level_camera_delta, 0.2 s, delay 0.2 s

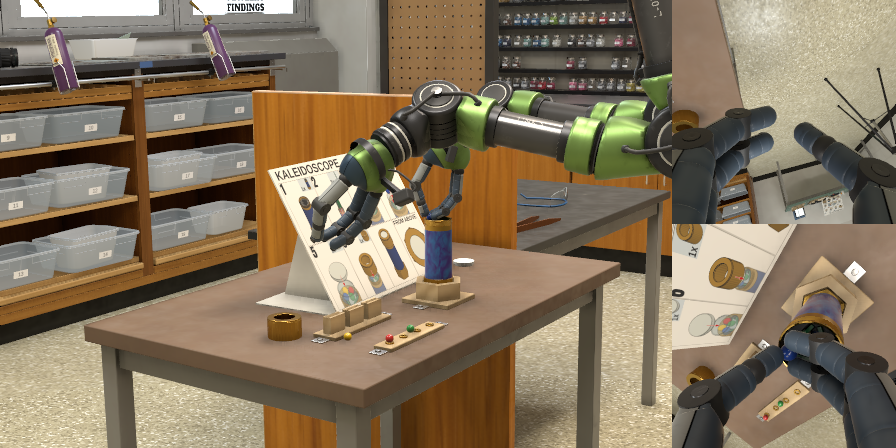R 171 362 2007, -29 96 -3, 95 29 11, 1, tips 0 -9 145, 12 9 147, -12 9 146. L -20 303 1502, -54 84 9, -60 -31 -74, 14, tips 0 17 145, 12 -14 147, -12 -15 147. Base. Camera 540, 0 19 98, 100 2 0

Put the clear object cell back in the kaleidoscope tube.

R499479491500497500499t500505498i500496499m500496499 L500500500500500500499t500499499i500500500m500500500 B500500500
